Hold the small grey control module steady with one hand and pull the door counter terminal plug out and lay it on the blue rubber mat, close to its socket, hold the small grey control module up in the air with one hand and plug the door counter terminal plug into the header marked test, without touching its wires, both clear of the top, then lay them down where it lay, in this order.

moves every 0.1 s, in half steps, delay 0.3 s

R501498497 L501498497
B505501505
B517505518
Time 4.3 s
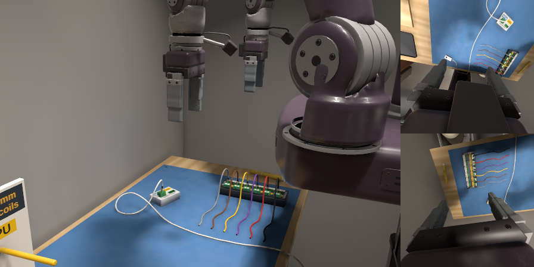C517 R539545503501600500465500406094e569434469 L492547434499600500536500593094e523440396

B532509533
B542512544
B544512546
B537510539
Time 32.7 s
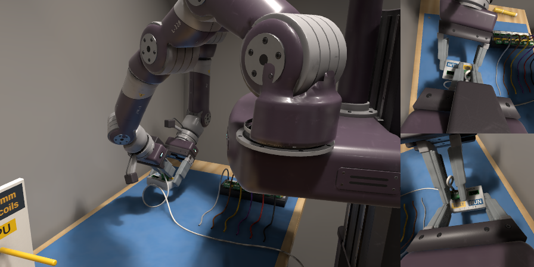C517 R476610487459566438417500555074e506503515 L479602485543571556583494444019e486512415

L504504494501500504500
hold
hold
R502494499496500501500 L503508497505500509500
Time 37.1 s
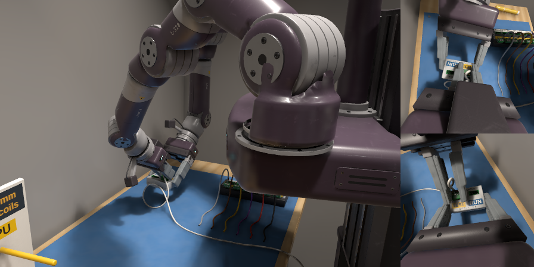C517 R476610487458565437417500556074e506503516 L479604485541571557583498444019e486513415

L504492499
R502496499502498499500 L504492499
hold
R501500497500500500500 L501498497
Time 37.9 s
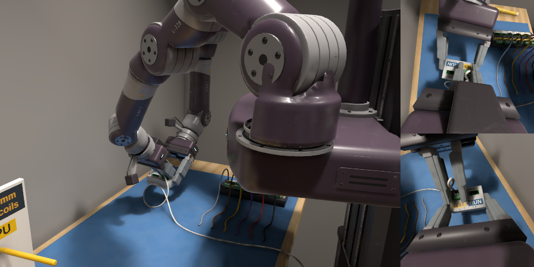C517 R476609487458565436417500555074e506503516 L479603485541571557583497444019e486512415

hold
L503498497500500500510
L501498497500500500509
hold
L501498497
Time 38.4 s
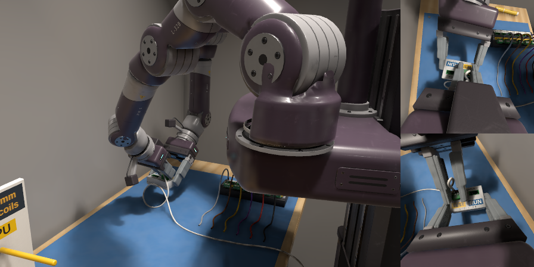C517 R476609487458565436417501555074e506503516 L479603485541571557583497444019e486512415

L497490490
L489474478
L481460468
L478450463
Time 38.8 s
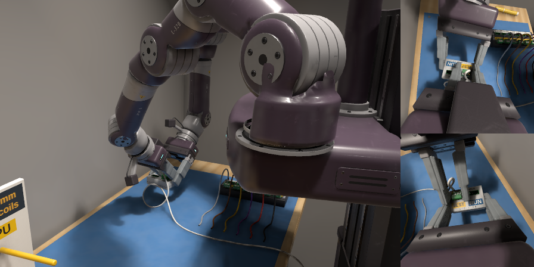C517 R476609487458564436416501555074e506503516 L479603485541571557583497444028e486512415

R508508504502496499500 L475440460
R516528516504488499500 L472432459
R519542519506486498500 L472430459
R515544514506490498500 L472430459
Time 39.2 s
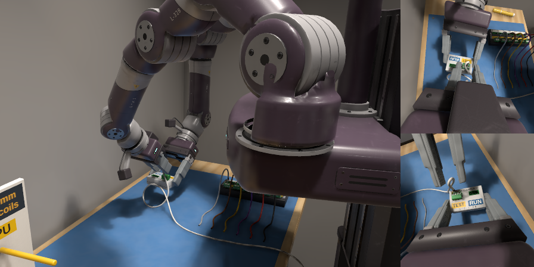C517 R476609487458564436416501555074e506503516 L475596479541571557583497444028e485505411

R509538508506494498500 L478444465
R504530501 L492472482
R502518499 L500492494
hold
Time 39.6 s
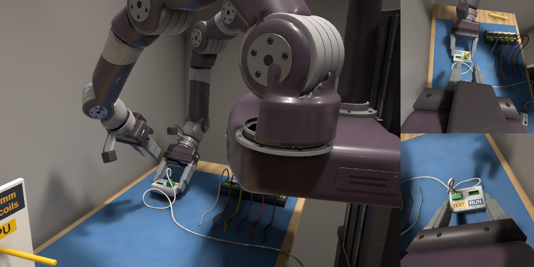C517 R479619490465567434412500547074e507512518 L468580470540571557583498445028e483490403

hold
hold
hold
hold
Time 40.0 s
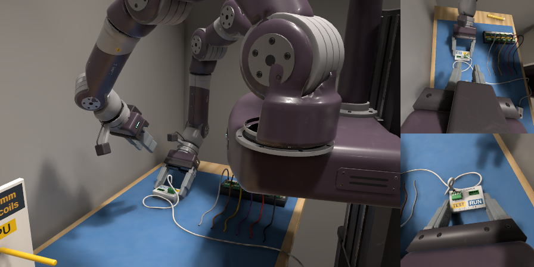C517 R480622490466567434411500546074e507515518 L467578468541571557583497444028e483490402

R502502499500500500511
hold
hold
hold
hold
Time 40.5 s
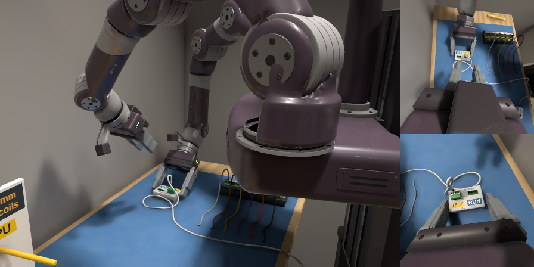C517 R479622491466567434412500547085e507515518 L467578469541571557583497444028e483490403

hold
R503502495510500497500
R500502494520500491500
R499504492529500485500
R499502492531500484500
R499502492531500484500
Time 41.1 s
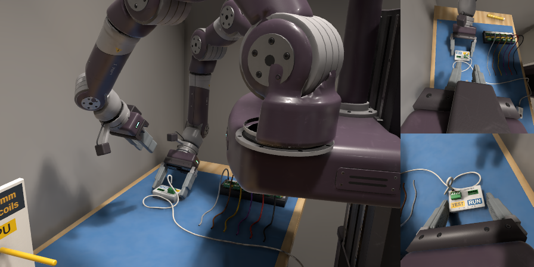C517 R479622491466569436412500547085e506514518 L467578469541571557583497444028e483490403

R498500492531500484500
R499498492529502485500
R500496494527502487500
R501496497522500489500
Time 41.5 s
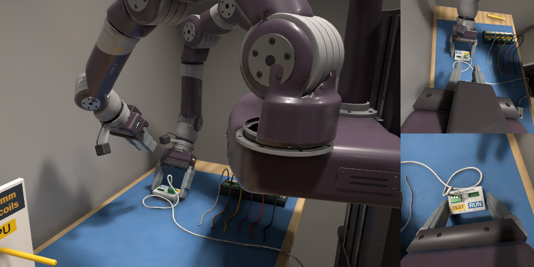C517 R479622490477586455411500546085e498503508 L467578469541571557583497444028e483490403

R501496497513500494500
R501498497506500498500
hold
hold
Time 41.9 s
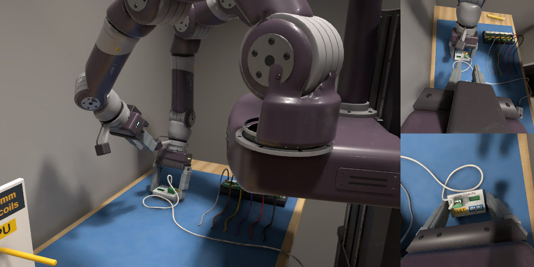C517 R479622489485594470412500547085e495499501 L467578468541571557583497444028e483490402

hold
R501498497500498500460
R504498499500496500460
R504498499500498500460
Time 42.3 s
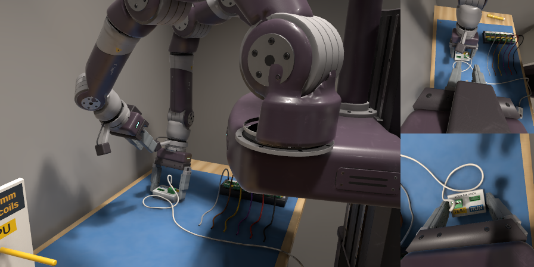C517 R479622489485595473412500547085e494498500 L467578469541571557583497444028e483490403

R501498497500500500490
R501498497500500500490
R501498497500498500490
R501496496500484500500
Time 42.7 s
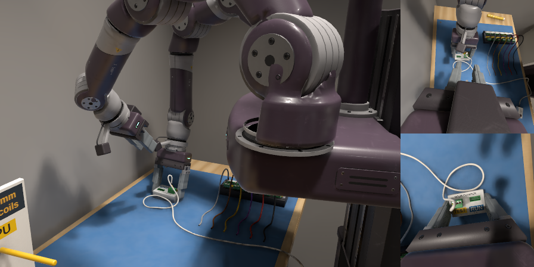C517 R479622489486595472411500545074e494498500 L467578469541571557583497444028e483490402

R500494494500470500500
R502496493500464500500
R500498494500462500500
R500498494502462499500
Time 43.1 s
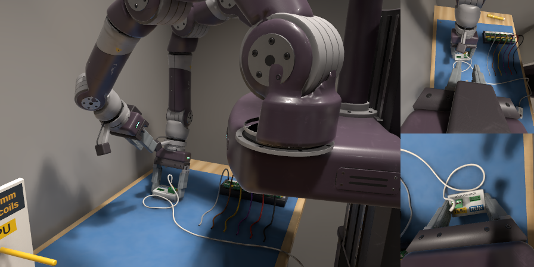C517 R479622489489595471406500535075e492498500 L467578469541571557583497444028e483490402

R502498493502462499500
R500498494500464500500
R500498494500464500500
R500498494500464500500
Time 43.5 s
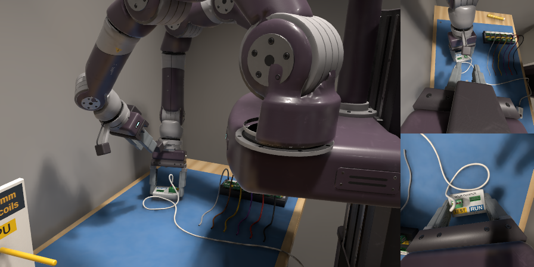C517 R479622488498595469400500506075e488498500 L467578469541571557583497444028e483490402

R500498494500464500500
R500498494501462502500
R500498494502462499500
R500496494502464499500
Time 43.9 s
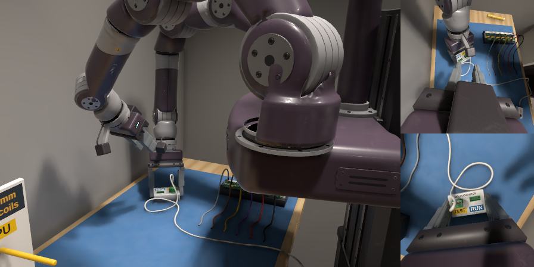C517 R479622487507595469402500479075e485498498 L467578469541571557583497444028e483490403

R500496494500464500500
R500498494500462500500
R500500494500462500500
R500498494500464500500
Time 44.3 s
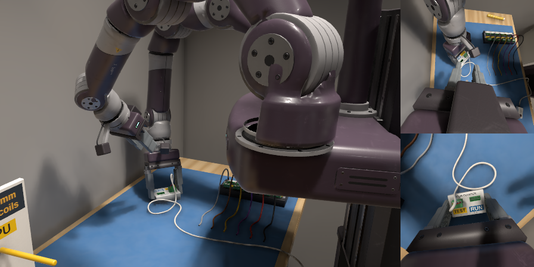C517 R478622487514595473411500455075e483498496 L467578469541571557583497444028e483490403

R500498494500466500500
R501500496502478499500
hold
R501500497
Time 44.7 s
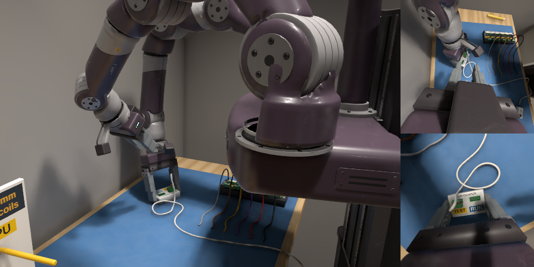C517 R478622486522595478429500429075e480499491 L467578469541571557583497444028e483490403

hold
hold
hold
R501498497500500500519 L501498497500500500540
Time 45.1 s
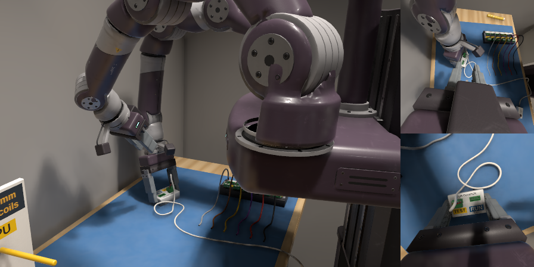C517 R478622486523595479431500427075e479499491 L467578469541571557583497444028e483490403

L501498497500500500540
L503498497500500500540
L503498497500500500536
hold
hold
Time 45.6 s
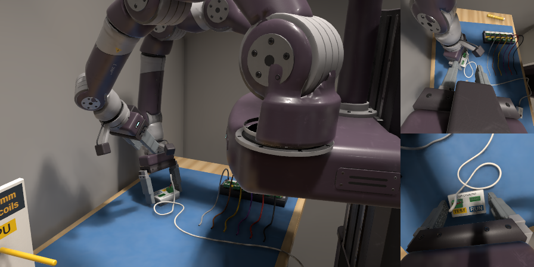C517 R478622486523595479431500427094e479500491 L467578469541571557583497444068e483490403

hold
hold
R501482497
R501454497
R499434498
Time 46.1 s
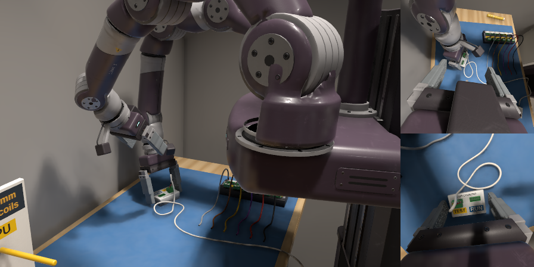C517 R478622486523595479431500427094e479500491 L468578469541571557583497444094e483490403

R500428500
R510426505
R525424513
R540426519
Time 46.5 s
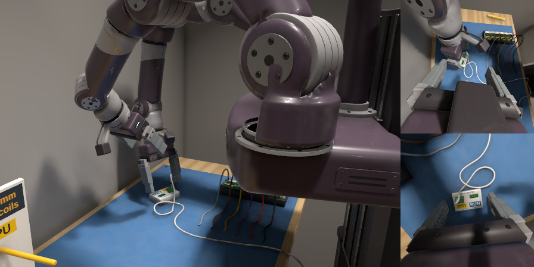C517 R477612486522595479431500427094e481492490 L468578469541571557583497444094e483490403

R548428525
R540444521
R521472508
hold
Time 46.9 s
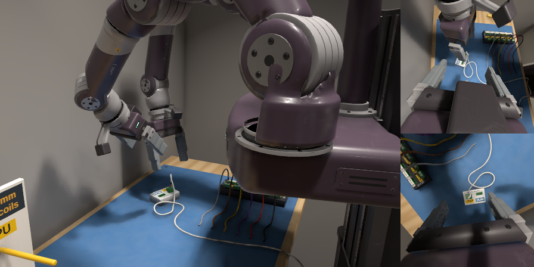C517 R483596489522595479431500427094e487477491 L468578469541571557583496444094e483490403

hold
hold
hold
hold
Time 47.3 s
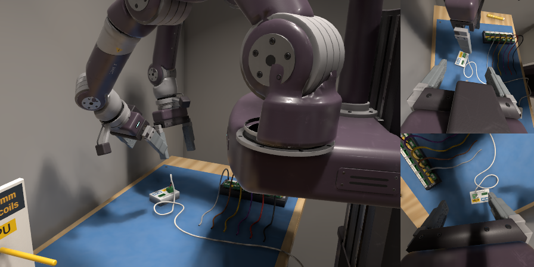C517 R487591492522595479431500427094e492470492 L468578469541571557583497444094e483490403

hold
hold
hold
hold
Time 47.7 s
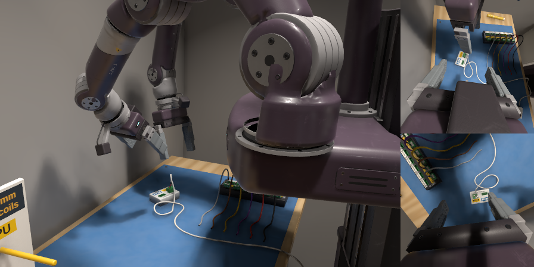C517 R487591492523595479431500427094e492470492 L468578469541571557583497444094e483490403

hold
hold
hold
hold
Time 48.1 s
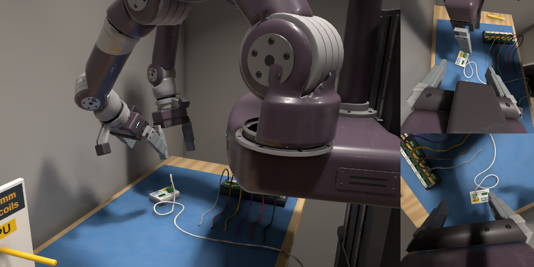C517 R487591492523595479431500427094e492470492 L467578469541571557583497444094e483490403

hold
hold
hold
hold
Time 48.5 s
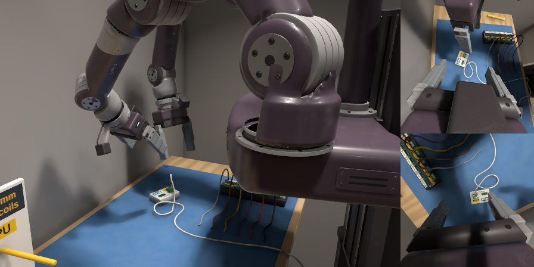C517 R487591492523595479431500427094e492470492 L468578469541571557583497444094e483490403

done
